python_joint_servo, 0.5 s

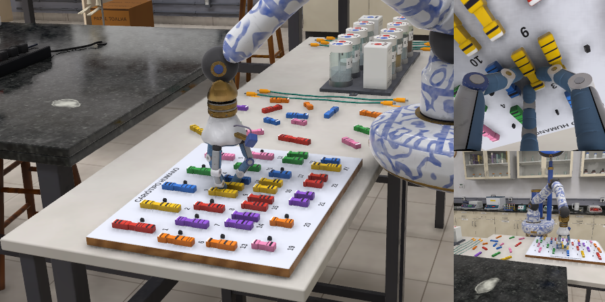R joints -54 48 -25 92 25 46 -13, 475 303 886, 1 -1 -100, 86 51 1, 20, tips 0 -18 146, 15 9 146, -15 9 146. Torso joints 578. Base. Camera -128 1631 1506, 38 -85 -35, -92 -39 -5
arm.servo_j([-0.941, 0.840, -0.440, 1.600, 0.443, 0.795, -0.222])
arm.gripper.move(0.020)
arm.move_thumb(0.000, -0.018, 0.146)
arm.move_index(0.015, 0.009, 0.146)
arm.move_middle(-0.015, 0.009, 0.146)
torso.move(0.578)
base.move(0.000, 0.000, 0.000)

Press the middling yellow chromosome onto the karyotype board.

arm.servo_j([-0.939, 0.833, -0.441, 1.604, 0.440, 0.798, -0.224])
arm.gripper.move(0.022)
arm.move_thumb(0.000, -0.019, 0.146)
arm.move_index(0.017, 0.010, 0.146)
arm.move_middle(-0.017, 0.010, 0.146)
